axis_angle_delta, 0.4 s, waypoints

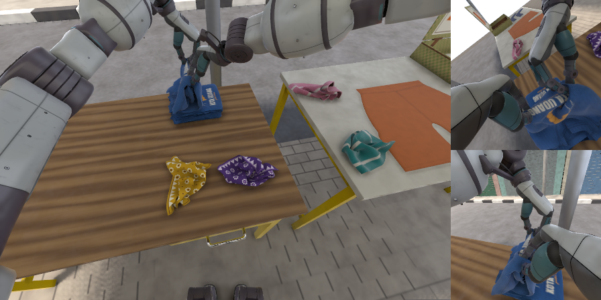R 796 122 1000, -13 56 -82, 98 22 -1, 1, tips 21 51 151, 31 72 154, 5 73 154. L 921 163 1006, -4 22 -97, -21 95 23, 0, tips 25 -50 152, 28 -72 155, 6 -67 153. Base. Head 0 56. Camera 197 0 1407, 56 0 -83, 0 -100 0

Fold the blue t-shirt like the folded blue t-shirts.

right position: 0.4 -1.6 -2.1; rotation: 0.03 -1.00 0.00 0.5; gripper: 0.0; thumb: 0.4 1.8 -0.7; index: -0.1 -1.7 -0.7; middle: 0.1 -0.8 -0.4
left position: 0.3 -1.4 -2.0; rotation: 0.87 0.50 0.00 0.6; thumb: 0.0 -2.1 -0.9; index: 0.1 1.9 -0.8; middle: 0.0 0.6 -0.3
base: 0.0 0.0 0.0
